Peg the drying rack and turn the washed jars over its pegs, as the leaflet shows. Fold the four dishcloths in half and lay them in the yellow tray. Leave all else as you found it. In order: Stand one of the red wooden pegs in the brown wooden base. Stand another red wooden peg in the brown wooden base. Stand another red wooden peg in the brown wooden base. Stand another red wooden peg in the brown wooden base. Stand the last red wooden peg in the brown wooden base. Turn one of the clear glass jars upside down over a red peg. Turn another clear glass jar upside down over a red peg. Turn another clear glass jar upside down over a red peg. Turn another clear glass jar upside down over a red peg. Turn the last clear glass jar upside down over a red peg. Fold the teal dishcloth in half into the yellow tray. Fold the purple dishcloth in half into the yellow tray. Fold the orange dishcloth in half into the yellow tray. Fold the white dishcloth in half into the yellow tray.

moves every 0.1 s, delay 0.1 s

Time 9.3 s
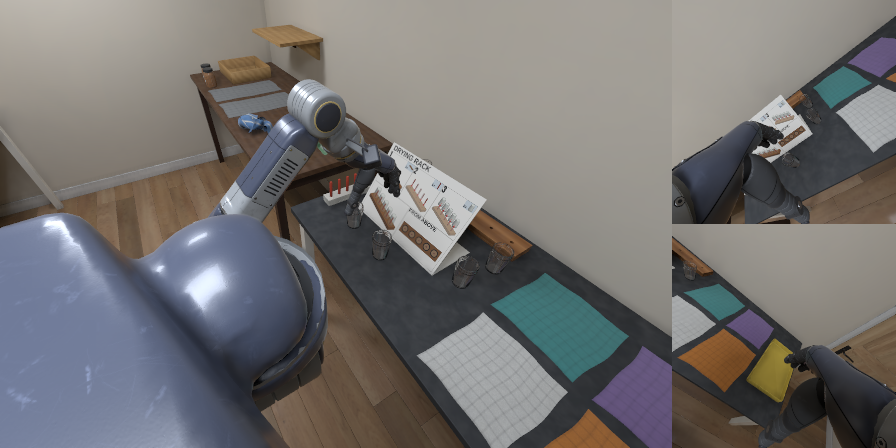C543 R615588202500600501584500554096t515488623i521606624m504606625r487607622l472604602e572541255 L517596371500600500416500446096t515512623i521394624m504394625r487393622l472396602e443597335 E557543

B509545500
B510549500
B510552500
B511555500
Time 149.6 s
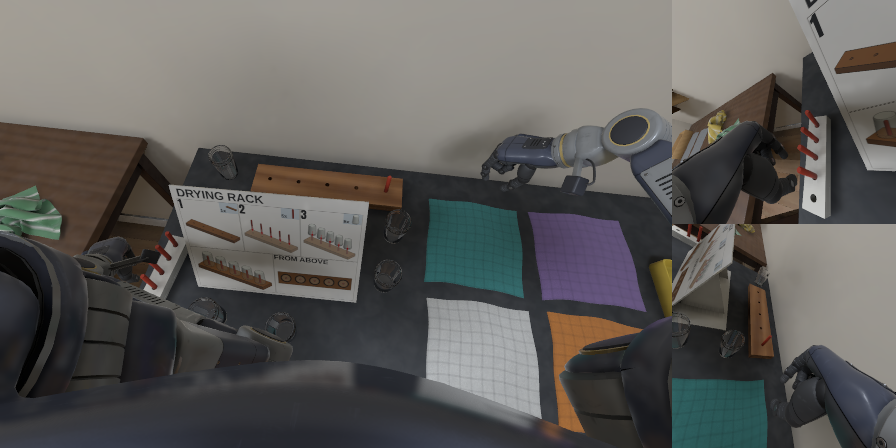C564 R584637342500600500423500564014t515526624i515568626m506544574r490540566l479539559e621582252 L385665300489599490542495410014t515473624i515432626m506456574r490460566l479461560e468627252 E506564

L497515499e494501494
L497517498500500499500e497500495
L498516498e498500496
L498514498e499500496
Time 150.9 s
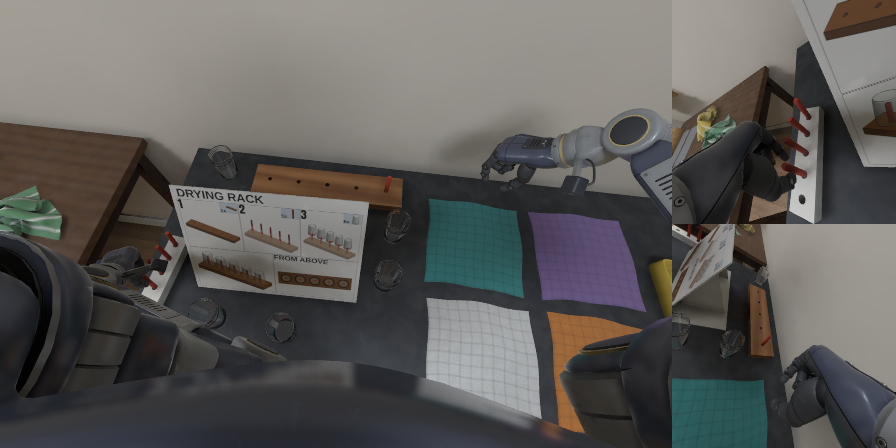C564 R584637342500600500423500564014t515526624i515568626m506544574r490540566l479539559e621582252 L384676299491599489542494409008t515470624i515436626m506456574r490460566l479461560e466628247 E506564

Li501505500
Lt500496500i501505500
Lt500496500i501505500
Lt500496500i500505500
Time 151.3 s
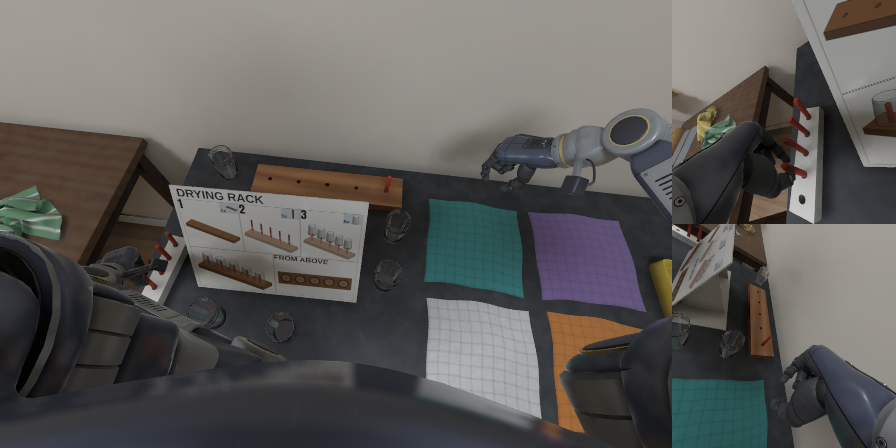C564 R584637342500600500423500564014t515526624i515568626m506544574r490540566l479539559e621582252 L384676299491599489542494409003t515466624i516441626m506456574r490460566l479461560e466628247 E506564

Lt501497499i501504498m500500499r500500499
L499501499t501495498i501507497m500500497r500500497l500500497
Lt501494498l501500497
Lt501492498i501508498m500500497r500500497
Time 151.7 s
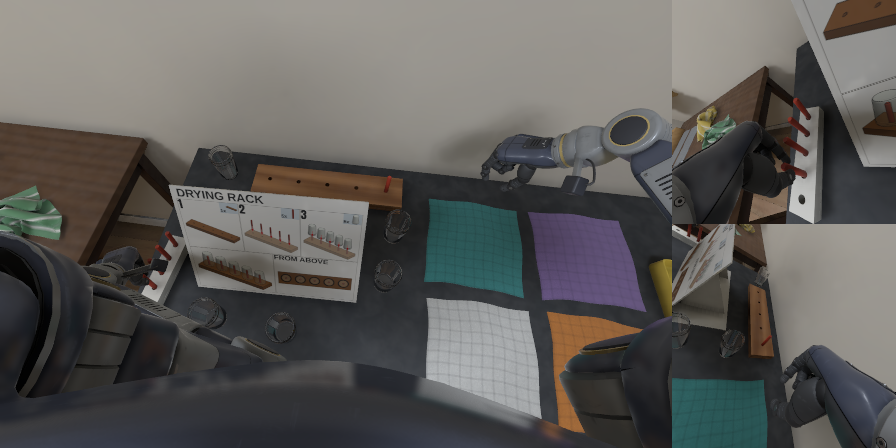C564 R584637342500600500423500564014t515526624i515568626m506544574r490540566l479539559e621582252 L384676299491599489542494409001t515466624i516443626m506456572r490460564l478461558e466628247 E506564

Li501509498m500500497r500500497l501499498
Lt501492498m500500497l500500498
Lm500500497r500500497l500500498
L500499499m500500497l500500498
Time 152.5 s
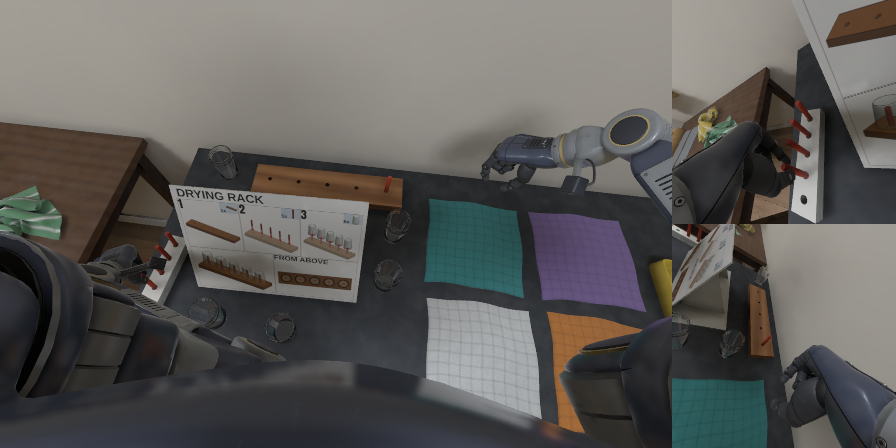C564 R584637342500600500423500564014t515526624i515568626m506544574r490540566l479539559e622582252 L384673300491599489542494409001t515466624i516444626m506456566r490459559l479459553e466628247 E506564

L500480500
L499477499
L499469499
L499461499
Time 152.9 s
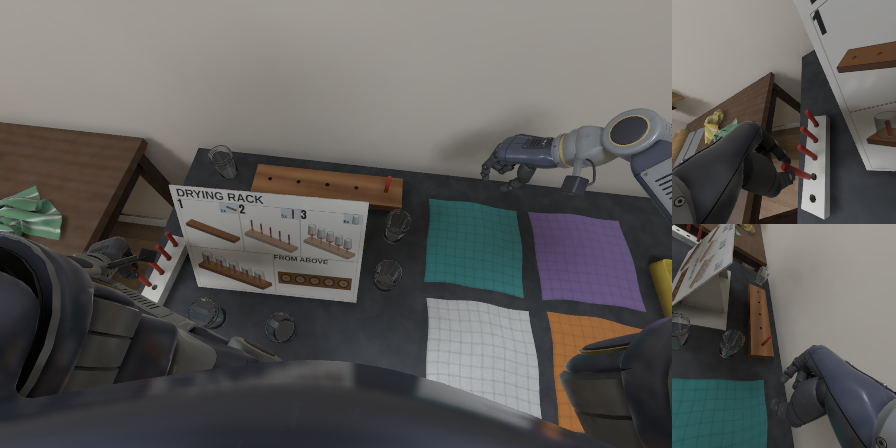C564 R584637342500600500423500564014t515526624i515568626m506544574r490540566l479539559e621582252 L385663300491599489542494409001t515466624i516444626m506455565r490458558l478459552e464628247 E506564

L499456500
L499455505
L500459513499501499500
L501469518499505499500
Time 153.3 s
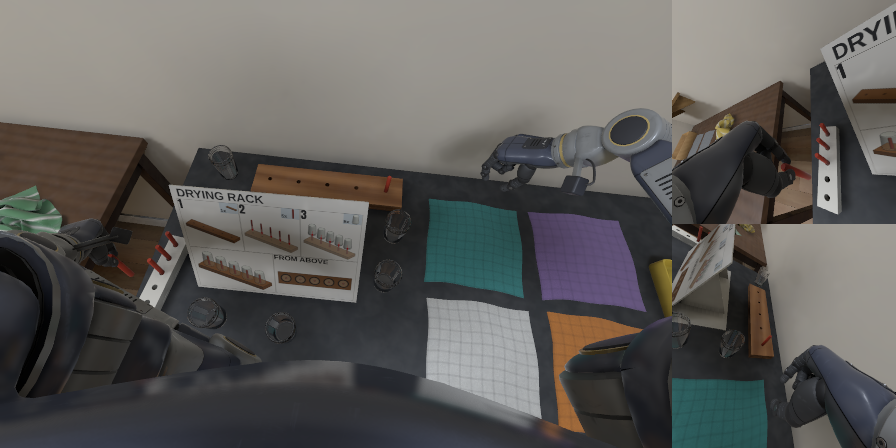C564 R584637342500600500423500564014t515526624i515568626m506544574r490540566l479539559e621582252 L385646301491599489542494409001t515466624i516444626m506455565r490458558l478459552e455630248 E506564

L501482519500512498500
L501492520501516498500
L501497523501517498500
L502499527501517497500
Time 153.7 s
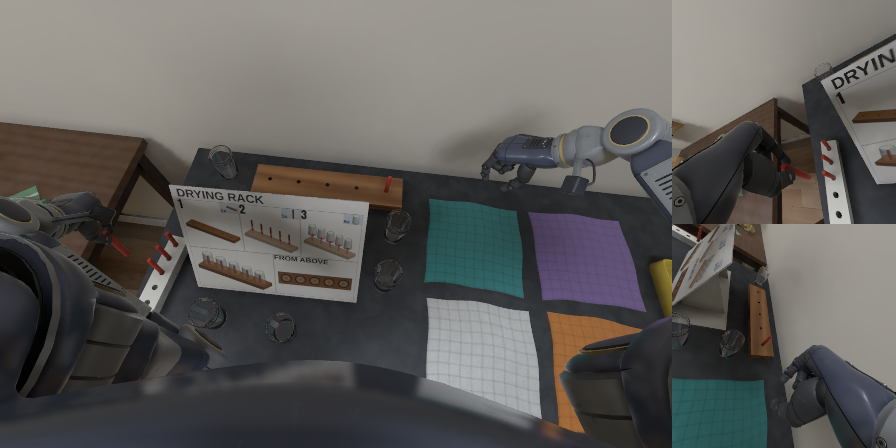C564 R584637342500600500423500564014t515526624i515568626m506544574r490540566l479539559e622582252 L385636312491599490524493403001t515466624i516444626m506455565r490458558l478459552e441630251 E506564

L502500530501516498500
L501500531501516498500e472494508
L502500531501517498500
L502500531501517498500
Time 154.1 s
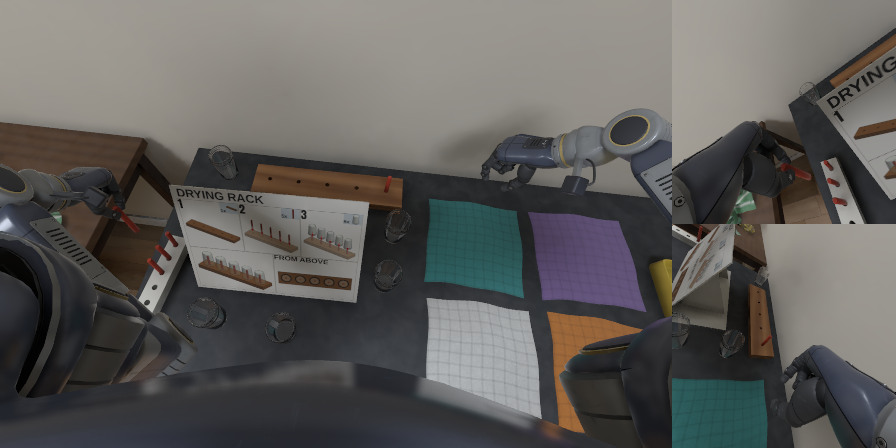C564 R584637342500600500423500564014t515526624i515568626m506544574r490540566l479539559e622582252 L386636325492599493498493400001t515466624i516444626m506455565r490458558l478459552e429628255 E506564

L502500531501517498500
L502500531501516498500
L503500531501516498500
L504500531501517498500
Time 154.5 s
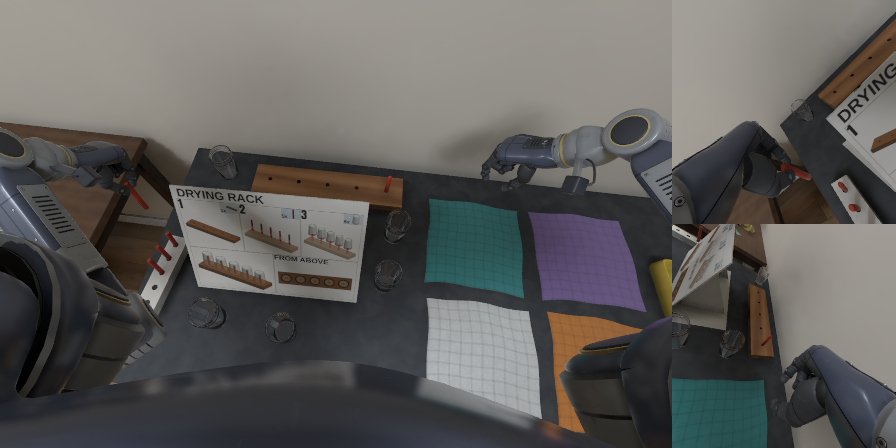C564 R584637342500600500423500564014t515526624i515568626m506544574r490540566l479539559e622582252 L388637340494600495472494404001t515466624i516444626m506455565r490458558l478459552e417623262 E506564

L505500530502517498500
L506500528502516498500
L509500527501516498500
L512500525501517498500
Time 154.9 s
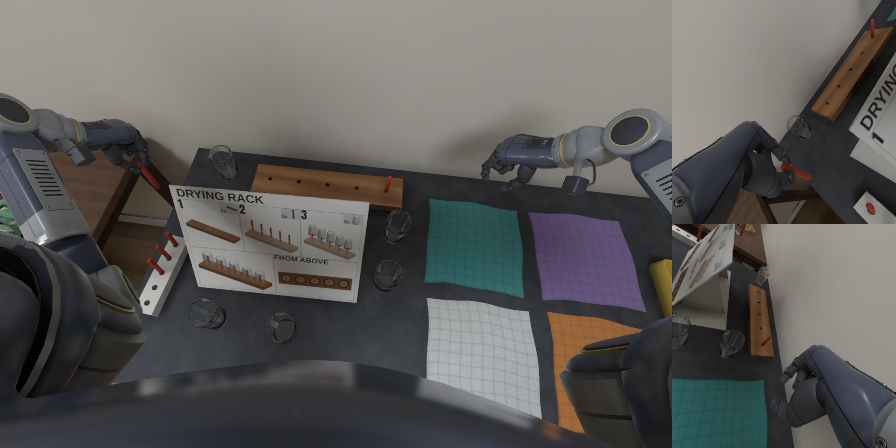C564 R584637342500600500423500564014t515526624i515568626m506544574r490540566l479539559e622582252 L390637354496600497448496414001t515466624i516444626m506455565r490458558l478459552e409616271 E506564

L514499524501517498500
L517499522501516498500
L521500521501515498500
L528500519501512499500
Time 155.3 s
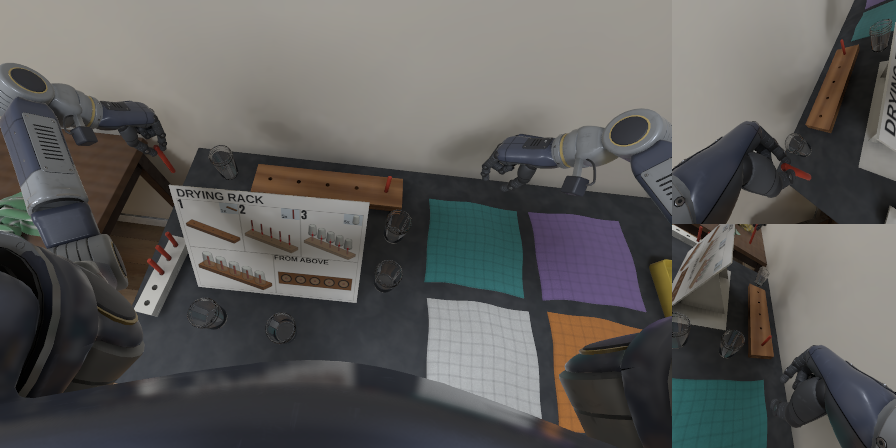C564 R584637341500600500423500564014t515526624i515568626m506544574r490540566l479539559e622582251 L397637365499600499428498430001t515466624i516444626m506455565r490458558l478459552e406609282 E506564

L537500518
L544500514e511504506
L547500508
L547500502
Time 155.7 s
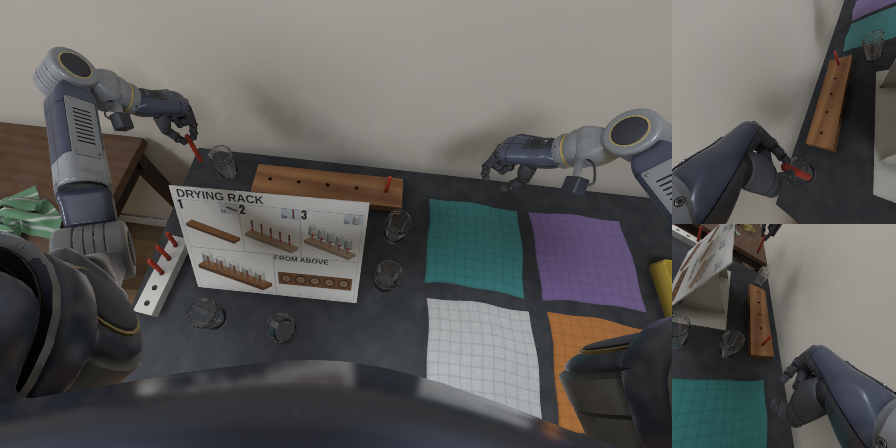C564 R584637341500600500423500564014t515526624i515568626m506544574r490540566l479539559e622582251 L412638372499600499423499436001t515466624i516444626m506455565r490458558l478459552e409608288 E506564

L547500499
L547500498
L547500499
L548500499
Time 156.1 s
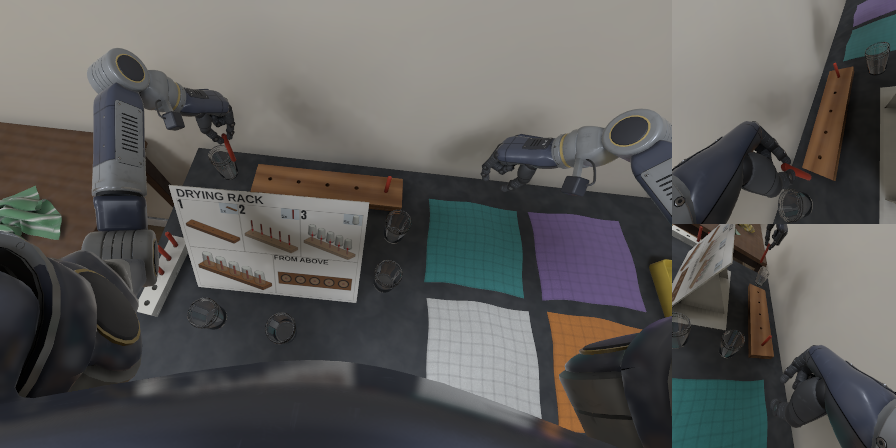C564 R584637341500600500423500564014t515526624i515568626m506544574r490540566l479539559e622582251 L436638373499600499423499436001t515466624i516444626m506455565r490458558l478459552e416612287 E506564

L548500498
L547500498
L546500498
L547500498
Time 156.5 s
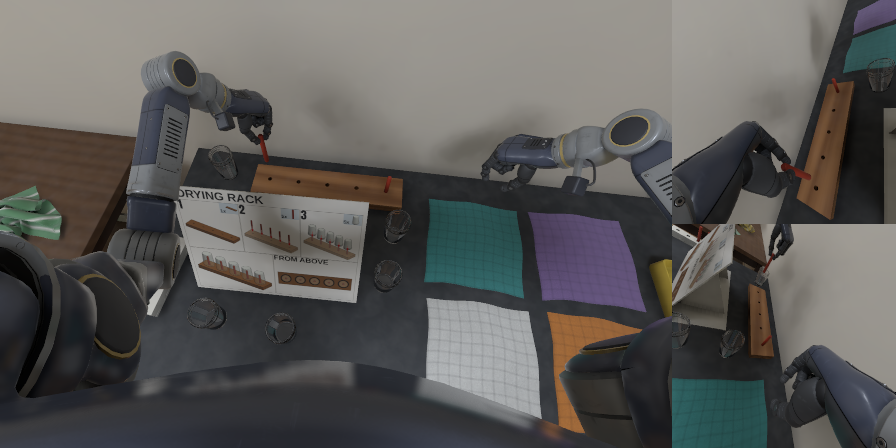C564 R584637341500600500423500564014t515526624i515568626m506544574r490540566l479539559e622582251 L454638373499600499423499436001t515466624i516444626m506455565r490458558l478459552e422615288 E506564

L547500497e511499508
L547500498
L547500499
L547500498
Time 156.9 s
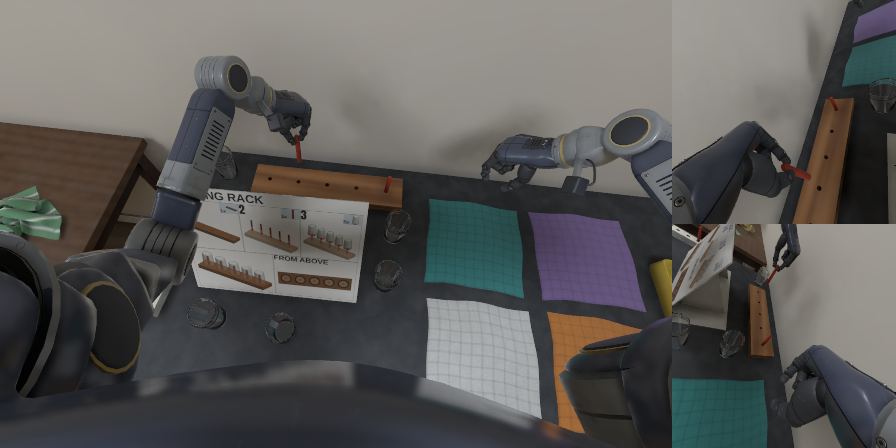C564 R584637341500600500423500564014t515526624i515568626m506544574r490540566l479539559e621582251 L478638373499600499423499436001t515466624i516444626m506455565r490458558l478459552e428615292 E506564

L546500498
L546501498
L546502498
L542508498
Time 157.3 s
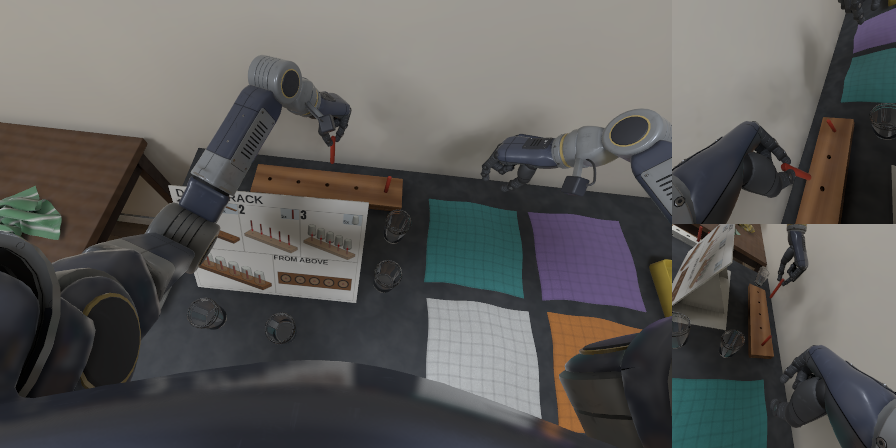C564 R584637341500600500423500564014t515526624i515568626m506544574r490540566l479539559e621582251 L500639372499600499423499436001t515466624i516444626m506455565r490458558l478459552e436613297 E506564

L534517498501500499500
L521521498
L509520498
L501514499
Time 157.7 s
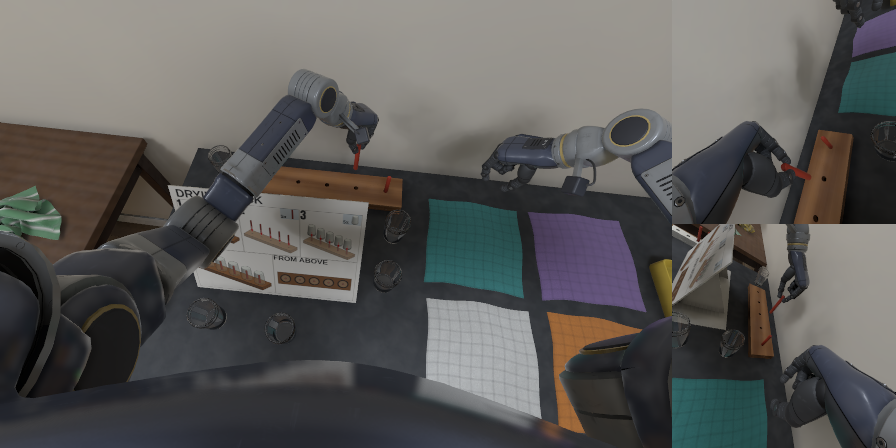C564 R584637341500600500423500564014t515526624i515568626m506544574r490540566l479539559e621582251 L513646372499600499423499436001t515466624i516444626m506455565r490458558l478459552e443612299 E506564

L499506499
hold
hold
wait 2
L498499499
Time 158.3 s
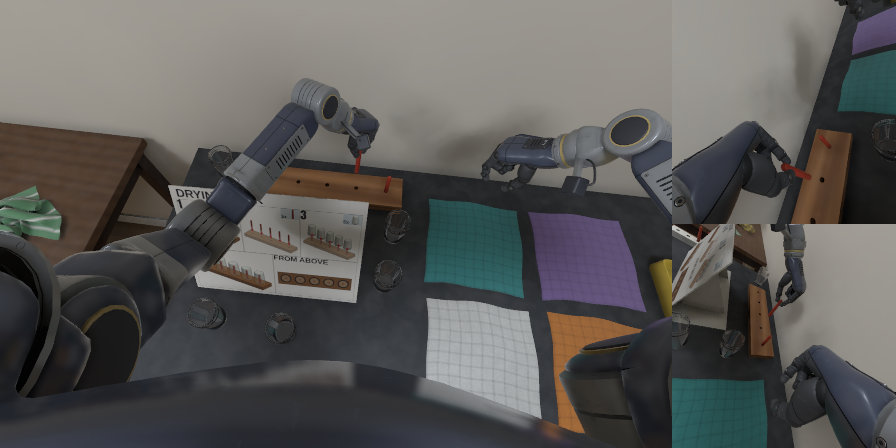C564 R584637341500600500423500564014t515526624i515568626m506544574r490540566l479539559e621582251 L513649372500600500423500436001t515466624i516444626m506455565r490458558l478459552e444613298 E506564

hold
hold
hold
Le494495506
L499499499e487490511
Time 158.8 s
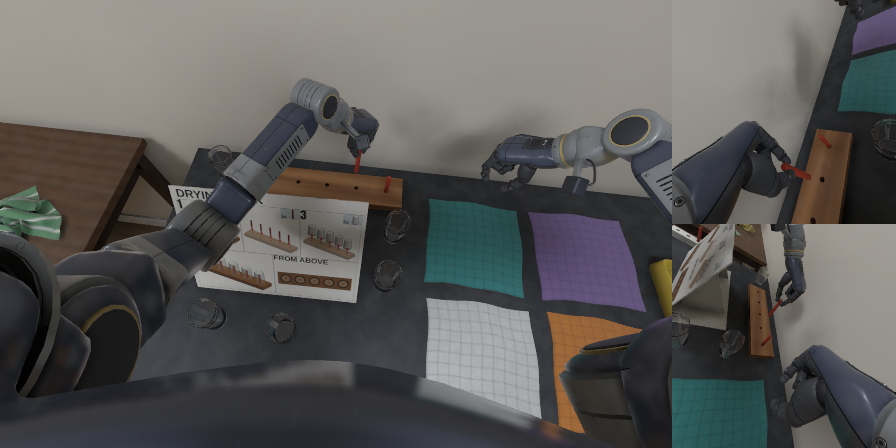C564 R584637341500600500423500564014t515526624i515568626m506544574r490540566l479539559e621582251 L513649372500600500423500436001t515466624i516444626m506455565r490458558l478459552e444613298 E506564

Le485487513
Le485485513
Le485483514
Le486482514
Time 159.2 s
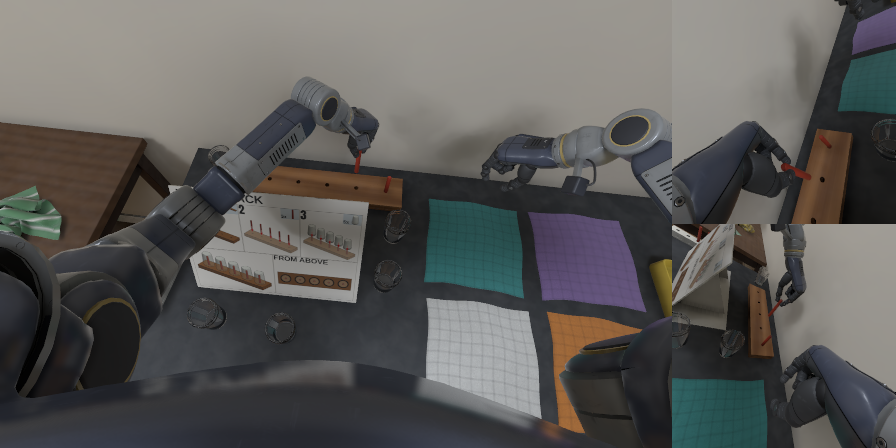C564 R584637341500600500423500564014t515526624i515568626m506544574r490540566l479539559e621582251 L513649372500600500423500436001t515466624i516444626m506455565r490458558l478459552e437608303 E506564

Le487481514
Le488479515
Lt500491498r499499499e489477515
Le491476514
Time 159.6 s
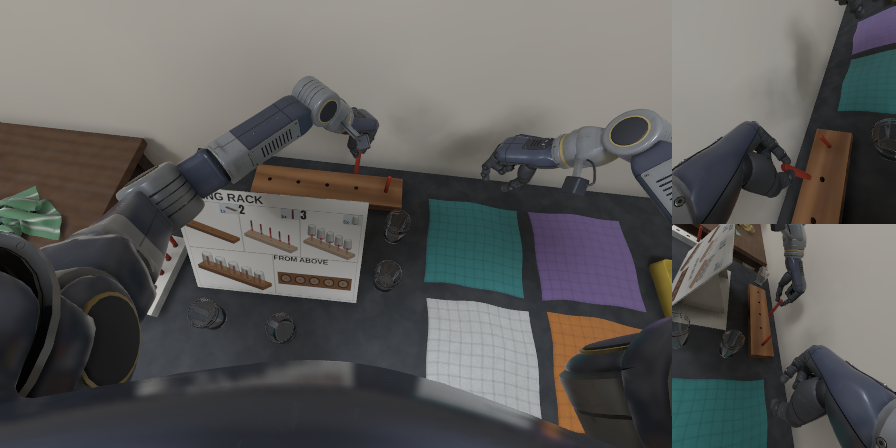C564 R584637341500600500423500564014t515526624i515568626m506544574r490540566l479539559e621582251 L513649372500600500423500436001t515466624i516444626m506455565r490458558l478459552e431600309 E506564

Le494481511
hold
L499499498
hold
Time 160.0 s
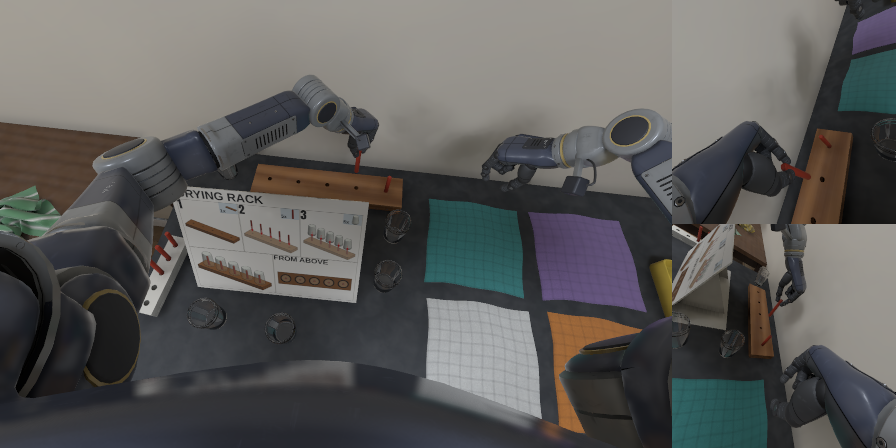C564 R584637341500600500423500564014t515526624i515568626m506544574r490540566l479539559e621582251 L513649372500600500423500436001t514465625i516444626m506455565r490457557l478459552e427592313 E506564

hold
hold
L499504499
L499509499
L499514499
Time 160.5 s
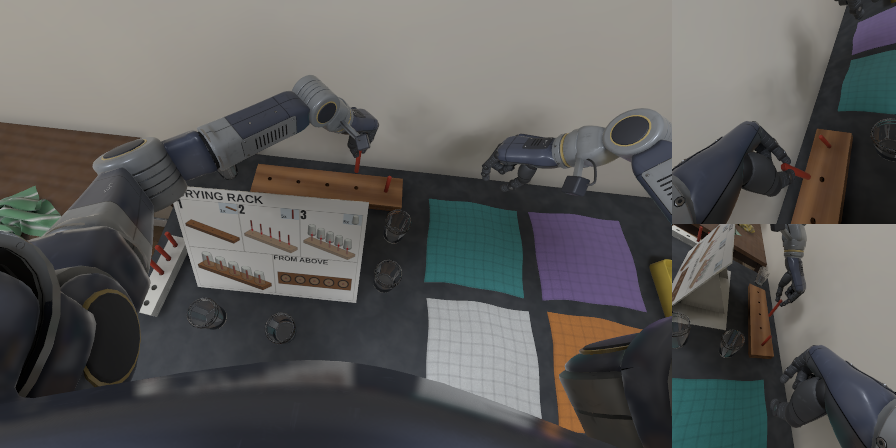C564 R584637341500600500423500564014t515526624i515568626m506544574r490540566l479539559e621582251 L513650372500600500423500436001t514465625i516444626m506455565r490457557l478459552e428593313 E506564

L500519499500500499500
L500523499
L500524499501500499500
L499523499e506506497
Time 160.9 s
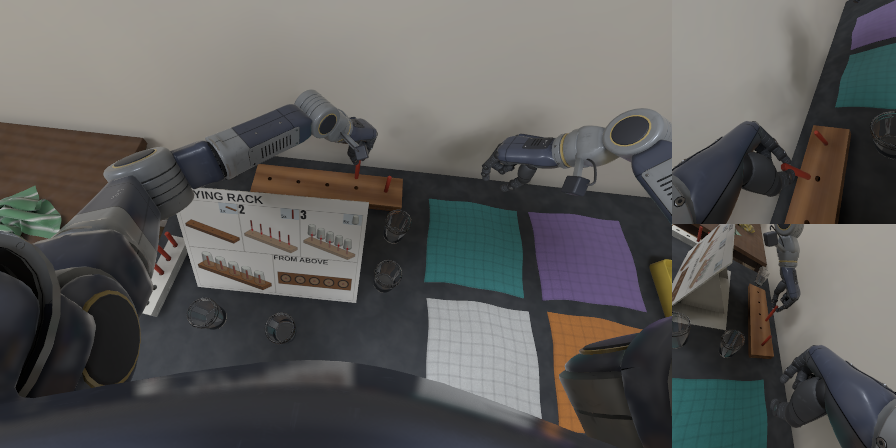C564 R584637341500600500423500564014t515526624i515568626m506544574r490540566l479539559e621582251 L513658372500600499423500436001t514465625i516444626m506455565r490457557l478459552e430596311 E506564

L499520499501500499500
L499516499
L499511499
L499505499
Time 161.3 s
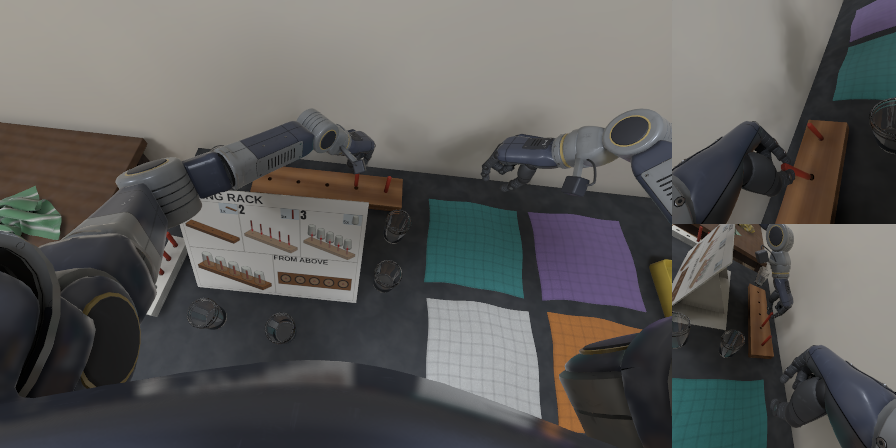C564 R584637341500600500423500564014t515526624i515568626m506544574r490540566l479539559e621582251 L513667372501600500423501436001t514465625i516444626m506455565r490457557l478459552e432600309 E506564

hold
hold
L500500499
L500501500
L500502500
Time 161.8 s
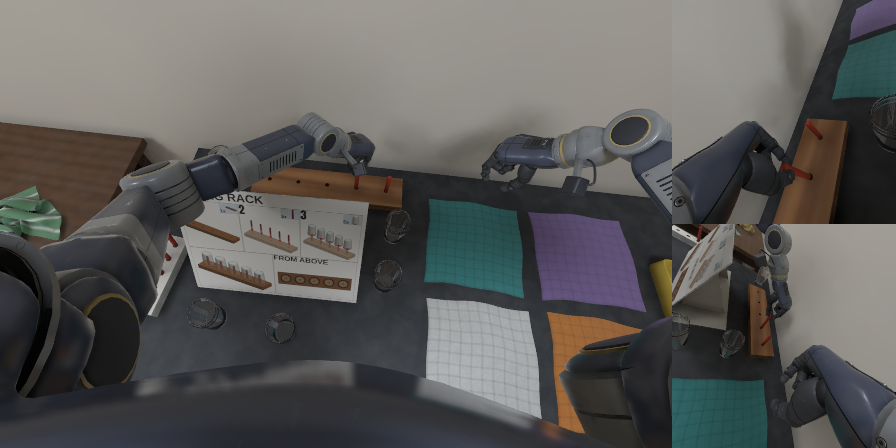C564 R584637341500600500423500564014t515526624i515568626m506544574r490540566l479539559e621582251 L514669372501600501423502436001t514465625i516444626m506455565r490457557l478459552e433600309 E506564

L499503499
L499503498
L499503499
L499504499
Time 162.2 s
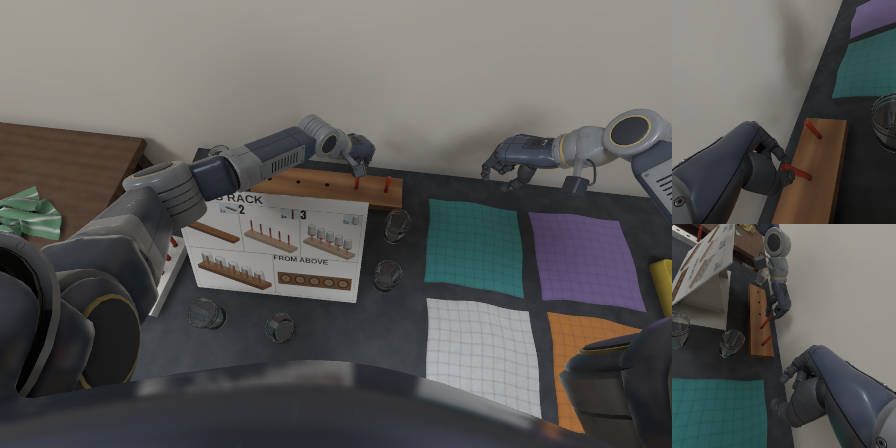C564 R584637341500600500423500564014t515526624i515568626m506544574r490540566l479539559e621582251 L514671373502600501423502436001t514465625i516444626m506455565r490457557l478459552e433601309 E506564

L499505499
L499506499
L499506499t502491497
L499506498
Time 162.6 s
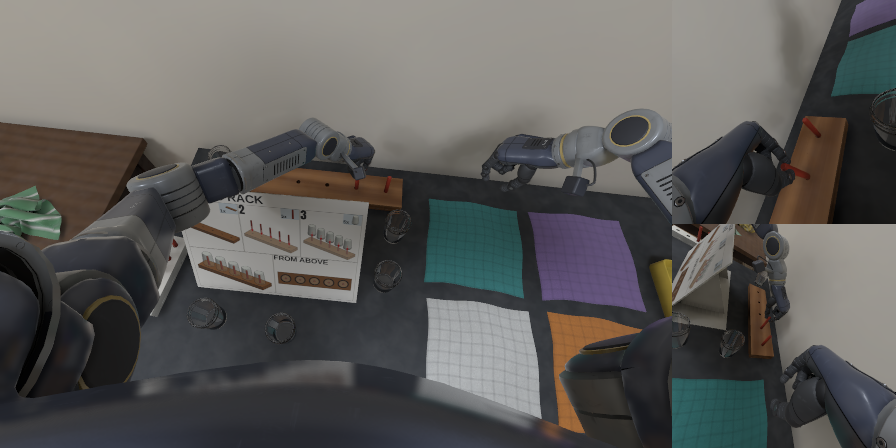C564 R584637341500600500423500564014t515526624i515568626m506544574r490540566l479539559e621582251 L514673373501600501423501436001t514465625i516444626m506455565r490457557l478459552e434601309 E506564

L499506498
L499505499
L499503499
hold
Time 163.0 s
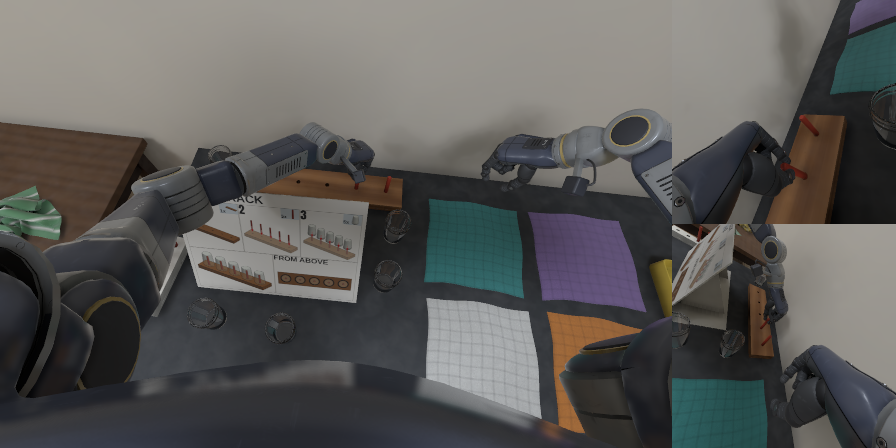C564 R584637341500600500423500564014t515526624i515568626m506544574r490540566l479539559e621582251 L514676373502600501423502436001t515465624i516443626m506455565r490457557l478459552e436602308 E506564

hold
Lt500496499
Lt499496499i501504498
hold
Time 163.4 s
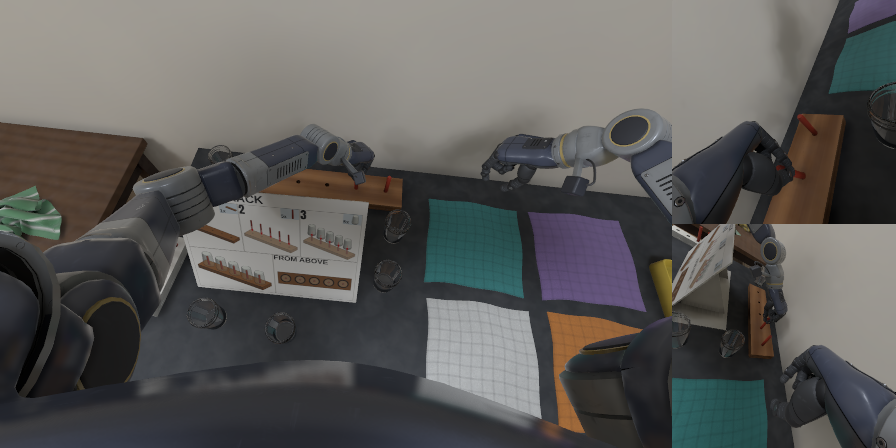C564 R584637341500600500423500564014t515526624i515568626m506544574r490540566l479539559e621582252 L514677372502600500423501436000t517461623i517449625m506455565r490457557l478459552e436602308 E506564

Lt499499500i500499500m500500502r500500502l501500501
Lt499506500i499491501m500501505r500500504l501501504
Lt498511501i498485501m500501507r500501504l501502506
Lt498511501m500500504r500502506l500501503
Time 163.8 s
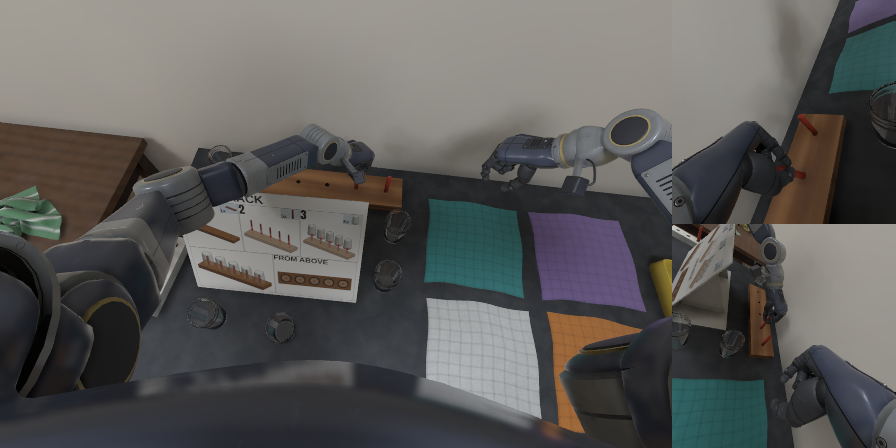C564 R584637341500600500423500564014t515526624i515568626m506544574r490540566l479539559e621582252 L514677373501600501423502436000t516464624i517444625m506456569r490458560l479459555e436602308 E506564

Lm500500502l500500502
Lt500502500m500500502l500500502
Lr500500502
Lm500500502
Ll500501501
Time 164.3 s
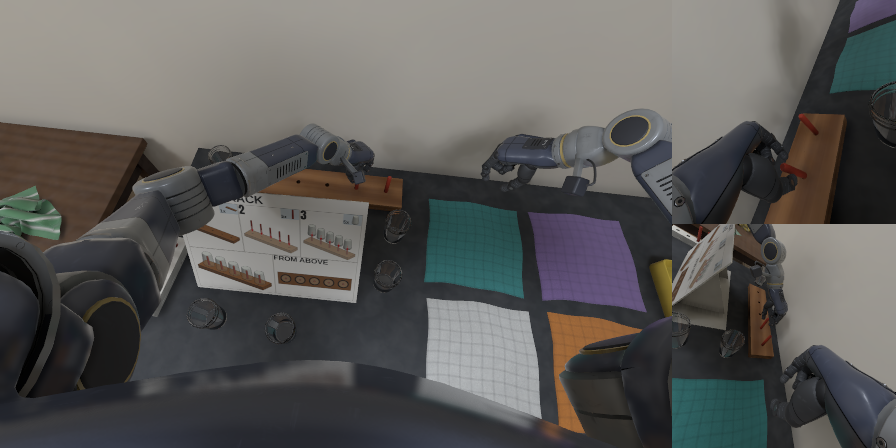C564 R584637341500600500423500564014t515526624i515568626m506544574r490540566l479539559e621582251 L514677373501600501423502436013t515473624i515434625m506456573r490460566l478460559e436602308 E506564

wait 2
L499491499
L499480499
L498469499e489489506
L498462498e488485508
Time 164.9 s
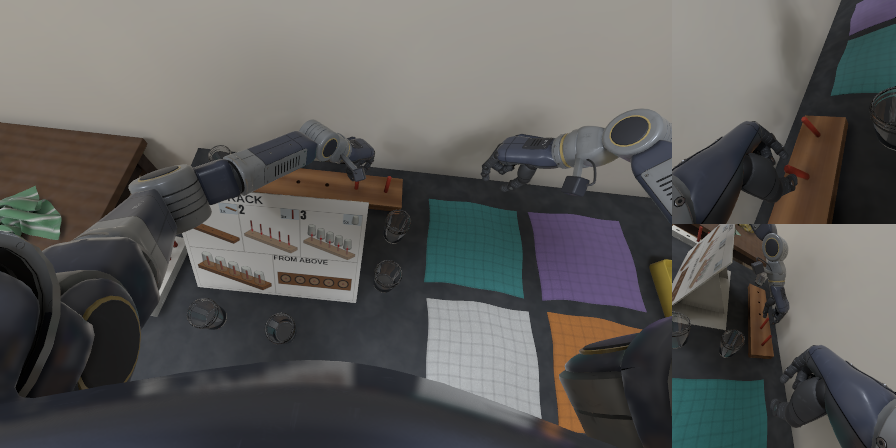C564 R584637341500600500423500564014t515526624i515568626m506544574r490540566l479539559e621582251 L514673373502600501423502436013t515473624i515434625m506456574r490460566l478461560e434601308 E506564

L497455499e487484508
L494452499e486484507
L483456499e480485503
L471463499e474488498
